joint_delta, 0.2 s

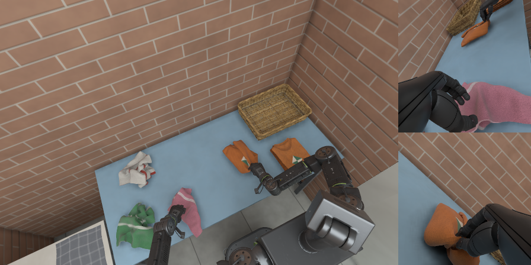R joints 60 39 -113 114 -21 -80 113, 479 -111 58, 49 1 -87, 87 1 49, 0, tips 11 34 104, 19 43 106, 2 42 108, -11 38 103, -23 40 92. L joints 59 94 -85 117 102 -33 -35, 390 356 143, 0 0 -100, -70 71 0, 26, tips 13 -20 104, 18 -58 105, 3 -59 105, -11 -59 102, -24 -60 92. Torso joints 779. Base. Camera 97 298 1328, 50 -16 -85, -42 -91 -7

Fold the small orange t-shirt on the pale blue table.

R449511526500473514483500t508538475i496475486m503484491r500501500 L500499500499500500500501t500500500m500500500l500500500 B500500500
